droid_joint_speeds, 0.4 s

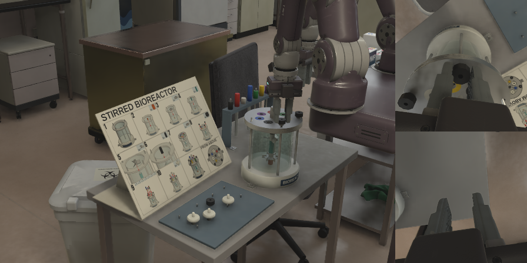R joints 20 28 26 100 0 26 -20, 414 -316 233, 0 0 -100, -1 -100 0, 30. L joints -34 21 25 125 0 10 168, 290 34 232, 0 0 -100, 72 70 0, 23. Torso joints 839. Base. Camera -407 1241 782, 59 -70 -40, -76 -65 0

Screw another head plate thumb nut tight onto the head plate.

[0.00, 0.00, 0.00, 0.00, 0.00, 0.00, 0.00, 0.68, 0.00, 0.02, 0.04, -0.02, 0.02, -0.04, -1.28, 1.00, 0.000, 0.000, 0.000, 0.000]
